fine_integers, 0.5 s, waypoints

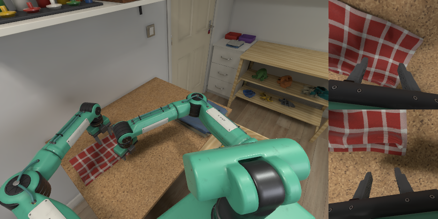R 547 89 851, 19 1 -98, 36 -93 6, 48. L 707 155 865, -1 -4 -100, 36 -93 3, 64. Base. Camera 37 165 1555, 64 -39 -66, -55 -83 -4
54658,8891,85113,30506,5783,2980,4758,70687,15463,86541,30517,5764,-200,6427,0,0,0

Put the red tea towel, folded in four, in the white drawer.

58502,18277,84414,31274,3104,3856,5058,76108,22387,86214,31197,3061,-643,7027,7,9,-1
